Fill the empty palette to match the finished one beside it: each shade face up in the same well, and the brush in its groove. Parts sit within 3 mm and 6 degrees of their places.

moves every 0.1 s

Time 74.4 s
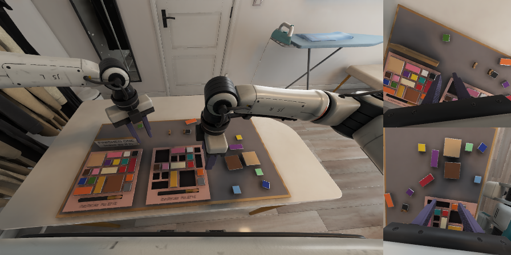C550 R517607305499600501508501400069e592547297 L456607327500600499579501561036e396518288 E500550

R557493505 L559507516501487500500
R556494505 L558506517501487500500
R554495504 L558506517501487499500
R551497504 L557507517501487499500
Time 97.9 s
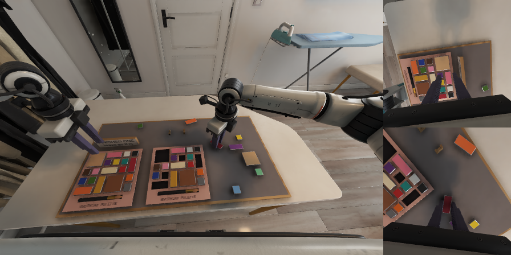C550 R527621328500600500567500574024e595548295 L413603313500600500492500600036e368524253 E500550

R498494498500502500492 L503500502
R495482495500505500500 L508500505500499500500
R489479490500511500500 L515501509500498500500
R483487484500518500500 L524502514500497500500
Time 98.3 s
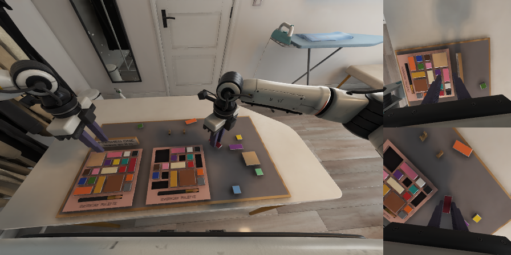C550 R524615325500600500576500565024e594545296 L418603316500600500490500599036e370522258 E500550

R477496478500524500500 L533502519500497500500
R471499472499530500500 L541503524500496500500
R470501471499531500500 L547505527500495500500e535488544
R474502475500528500500 L551506529500495499500
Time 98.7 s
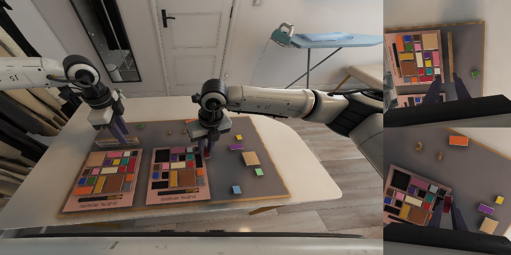C550 R512614313501600500596499527024e587547299 L437605326499600499483501599036e382518275 E500550

R481502481500521501500 L552506530501494500500
R487502487500514501500 L552506530501494500500
R492501493499508500500 L553506531501495499500
R497500498499503500500 L552507531501495499500
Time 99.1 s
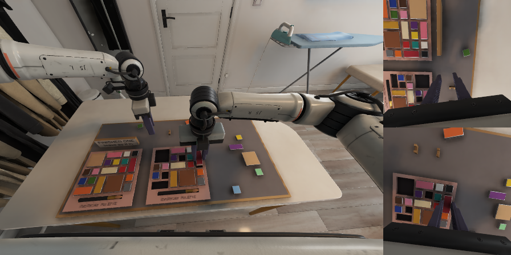C550 R507615308501600500600500509024e582548300 L460608340500600499475501597036e402518292 E500550

L552508531501494499500
L552507531501494500500e556510521
L551507530501495500500
L548507529501495500500
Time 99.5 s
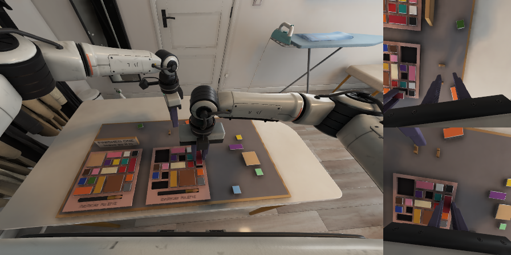C550 R507615309500600500600500509024e582549300 L483611352500600498467501594036e427524302 E500550

L543507526501495500500
L536506523502496500500
L527505518
L517503512502498500500
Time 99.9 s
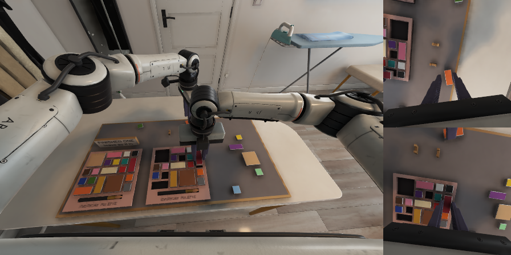C550 R507615309500600500600500509024e582548300 L497614361500600499462501592036e450533303 E500550

L509501508
L503500504
hold
L499500501500500499500
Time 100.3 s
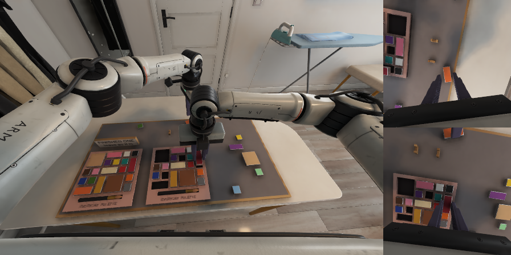C550 R507615309500600500600500509024e582548300 L499614362500600500461500592036e455534303 E500550

hold
L500500500500500500500
hold
hold
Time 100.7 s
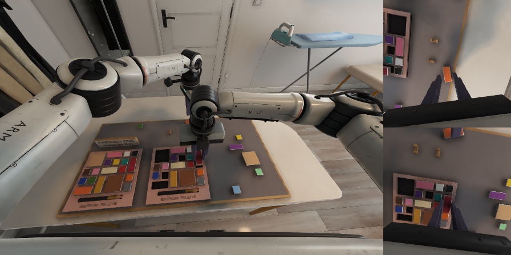C550 R507615309500600500600500509024e582549300 L499614362500600500461500592036e455534303 E500550

hold
R500504499 L500506500
R500507499 L501512500
R501507499 L501514500
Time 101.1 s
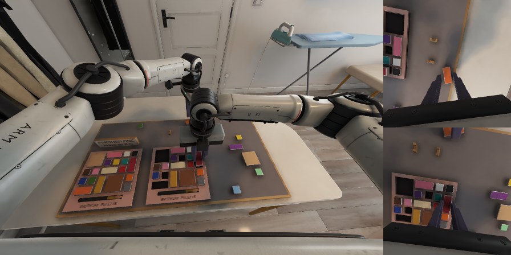C550 R507617308500600500600500509024e582549300 L499618362500600500461500592036e455536302 E500550

R500506500 L500512501
R500505500 L500510500
R500504500 L501506500
R500502500 L500502500
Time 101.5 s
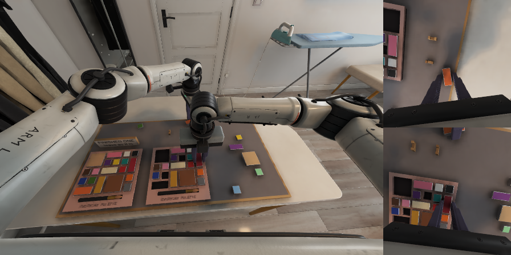C550 R507619308500600500600500509024e582550300 L499621362500600500461500592036e457539302 E500550

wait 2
R500500500
R500500500500500500510 L500500500500500500482
R500500500500500500508
hold
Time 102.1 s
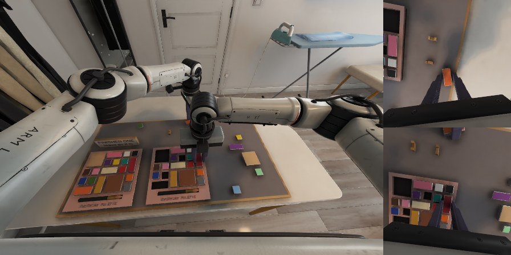C550 R507619308500600500600500509027e582551300 L499621362500600500461500592036e456539302 E500550

hold
hold
hold
hold
R500497500 L501500500500500500493
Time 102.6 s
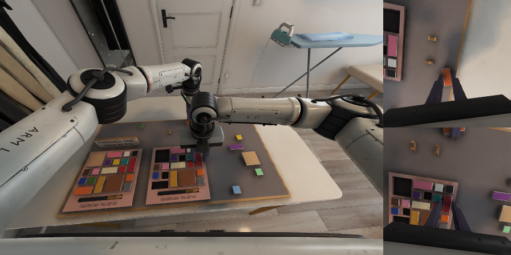C550 R507619308500600500600500509032e582551300 L499621362500600500461500592024e456539302 E500550

R501493500500501500500 L501500500500500500504
R506488502500504500500 L500500500
R513485504500509500504 L499498499
R524487507500517500500 L498488495500501500500
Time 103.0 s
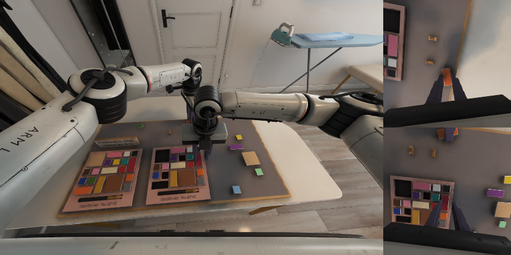C550 R510614309500600500600500502032e585548300 L499621362500600500461500592024e456538302 E500550

R534491510500524500500 L496479489500502500500
R545495514500531500500 L492482480500502500500
R553496517500537500500 L489491470499503500500
R557498520500541500500 L486495460499505500500
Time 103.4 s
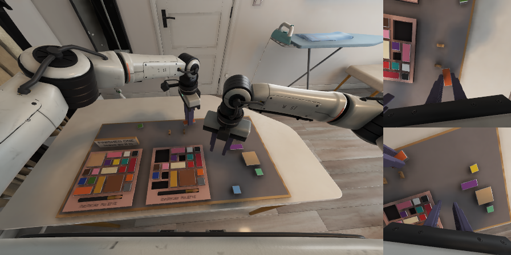C550 R529611315499600500590501457036e601547292 L496614354500600501464499593024e442529304 E500550

R559500523500543499500 L484496453499505500500e458476495
R556502527500542499500 L481496448499506500500e461477493
R549504529500539500500 L480497445498506500500e464481491
R532505532500534500500 L480499444498506500500e468485490
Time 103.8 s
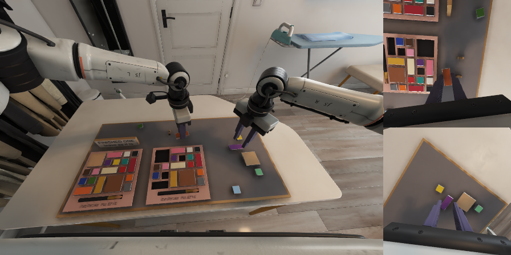C550 R553612327499600500547500412036e614546282 L488612332500600502473499596024e425519301 E500550

R514505532500527499500 L480501444498506500500e471487489
R500504524500519499500 L480502445499507501500
R493504514501512499500 L480503445499507501500
R493502506501505499500 L481503447499506500500
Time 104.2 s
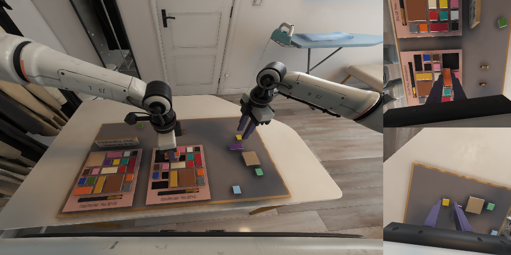C550 R555614337500600499517500401036e610547286 L480613308500600501483499599024e413513296 E500550

L482504451499505500500
L485504457498505501500
L488503465499504501500
L491503476499503500500e496498497
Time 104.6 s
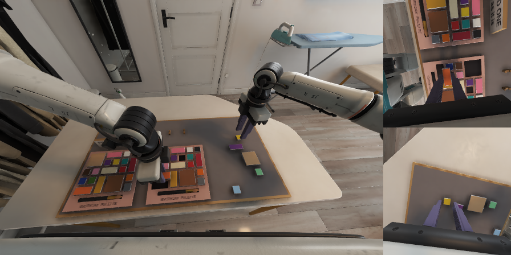C550 R554614337500600500516500401036e609547286 L473614289500600501490499599024e407512293 E500550

L494503485
L498501493
hold
L500500500
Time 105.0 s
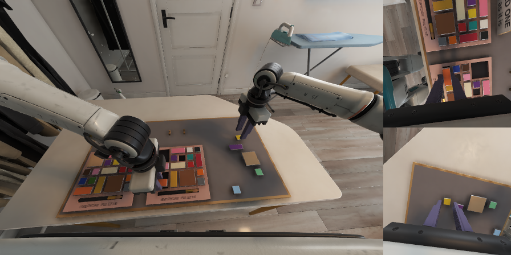C550 R554614337501600500516500401036e609547286 L472615285500600500491500600024e406512292 E500550

hold
hold
hold
hold
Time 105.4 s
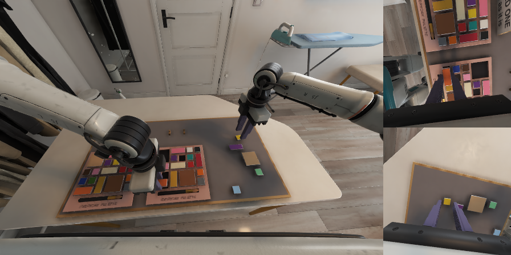C550 R554614337500600500517500401036e609547286 L472615285500600500491500600024e406512292 E500550

R500506500500501501500 L500504500
R500513500 L500507500
R500515500500501500500 L500507500
R500513500 L500506500
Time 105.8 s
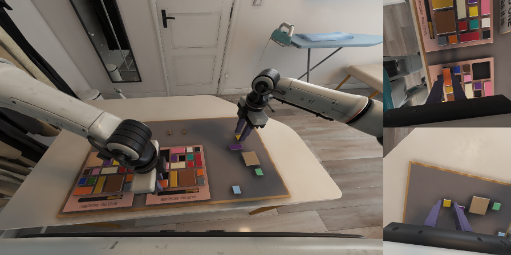C550 R554619337500600500515500401036e609549286 L472618285500600500491500600024e406514293 E500550

R500509501 L500505500
R500506500 L500503500
hold
L500501500
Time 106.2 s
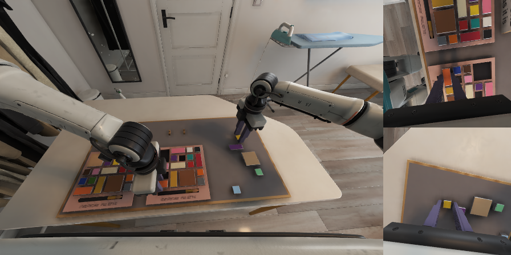C550 R554621337500600500515500401036e609550286 L472619285500600500491500600024e407515293 E500550

hold
hold
R500500500500500500482 L500500500500500500510
L500500500500500500508
hold
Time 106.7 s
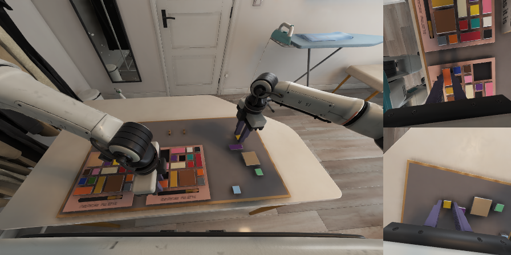C550 R554621337500600500515500401025e609550286 L472619284500600500491501600029e407515293 E500550

hold
L500499501
R500495500500500500492 L500497500
R499490500 L499494501
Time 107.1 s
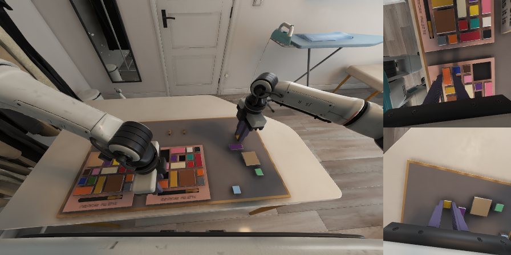C550 R554621337500600500515500401024e609550286 L472619285500600500491500600032e407514293 E500550

R495484498500497500500 L497488505
R489482496500492500500 L494485512500499500504
R480486492500486500500 L489488522500497500500
R470492488500480500500 L484493532500496500500
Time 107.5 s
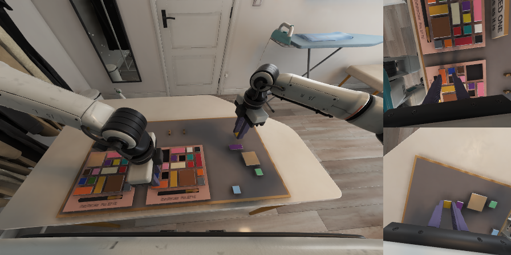C550 R549614335500600500527500404024e608547288 L469613290500600500489500599036e402512290 E500550

R461495484500474500500 L478495542500495501500e484499489
R455496482499470500500 L474494549500494501500e484500489
R450497480499467500500 L472491555500493500500e486503491
R447498478500465500500 L471490557501493500500e490504494
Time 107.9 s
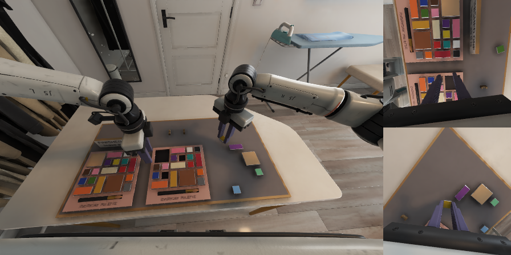C550 R530612328500600500566500425024e597547294 L458610311500600499480501598036e394513285 E500550

R446500478500464500500 L470494558501493500500e498505500
R447502478500464501500 L470498558501493500500
R449503479500466501500 L472500556501493501500
R452504481500468501500 L474501552501494501500
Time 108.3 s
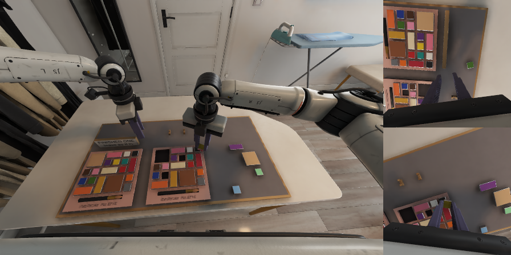C550 R507613318500600500595500470024e580548301 L445608336500600499470501595036e395516286 E500550

R458504484500472501500 L477505545501495501500
R466505486500477500500 L482511537501496500500
R477504490500484500500 L488513526501497500500
R486503494500491501500 L493513516501498501500
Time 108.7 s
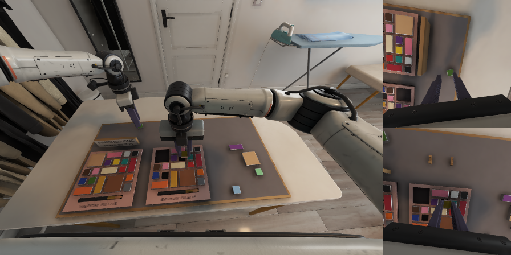C550 R492614312501600500600499505024e567548303 L437612352501600499464501593036e400522291 E500550

R493502497500496501500 L497508508
hold
L500501500
R500500500500500500500
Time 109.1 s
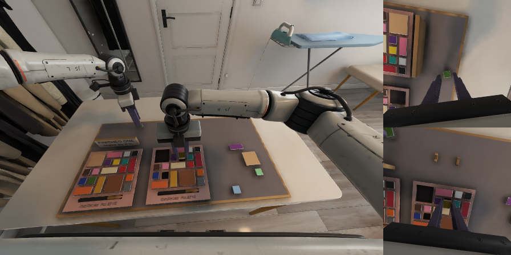C550 R490615311500600500600500508024e565548303 L436614354500600500463500593036e401524292 E500550

hold
hold
hold
R500503500 L501506500500498500500
R500507500 L501512500500497500500
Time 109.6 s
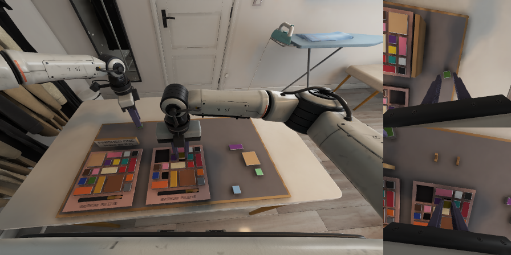C550 R490616311500600500600500508024e565549303 L436615354500600500462500592036e401524292 E500550

R500508500 L500514500
R500506500 L500512500
R500504500 L500509500
R500504500 L500506500
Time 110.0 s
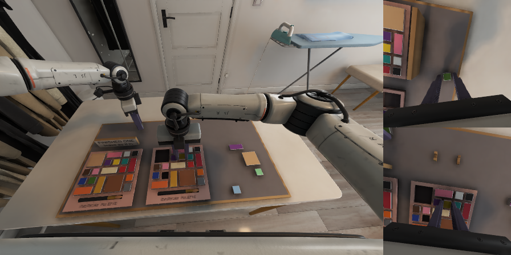C550 R490618311500600500600500508024e565550303 L436620354500600500461500592036e401527293 E500550

hold
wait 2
R500500500500500500510 L500500500500500500482
R500500500500500500508
hold
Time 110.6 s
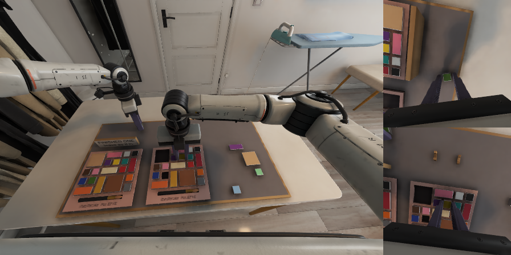C550 R490619311500600500600500508024e565550303 L436621354500600500461500592036e401527293 E500550

hold
hold
hold
R500498500 L502493497
